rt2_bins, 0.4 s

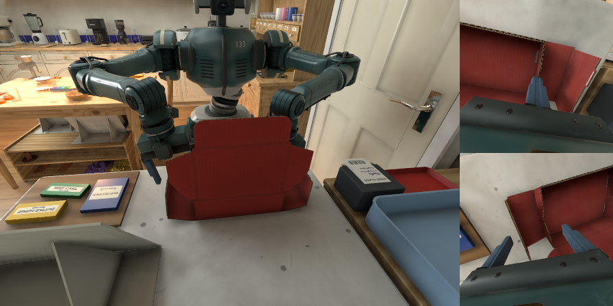R 534 -158 102, 1 20 -98, 1 98 20, 100. L 523 106 65, 0 0 -100, 1 100 0, 0. Base. Camera 981 -83 448, -83 10 -54, 12 99 1

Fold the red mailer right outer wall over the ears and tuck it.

0 129 132 80 131 128 128 22 128 128 128 128 128 128 255 128 128 128
